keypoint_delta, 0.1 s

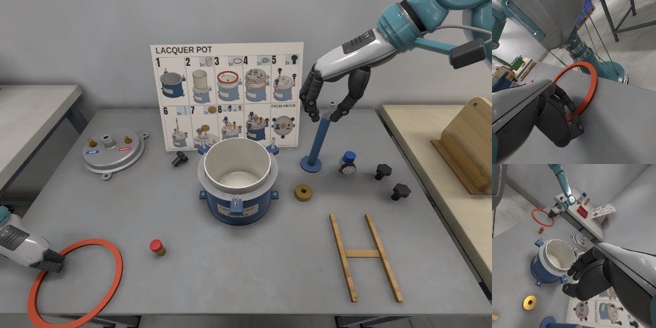R 142 250 327, 0 100 0, -98 0 18, 18, tips 15 30 124, 21 63 125, 4 63 125. L -428 527 150, 0 100 0, -94 0 34, 0, tips 17 -35 107, 19 -56 108, 6 -44 65. Base. Head 0 50. Camera 1283, 0 77 64, 100 0 0

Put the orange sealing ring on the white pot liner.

R500500500t500500500i500500500m500499500 L500484500t503479486i504520486m500499498
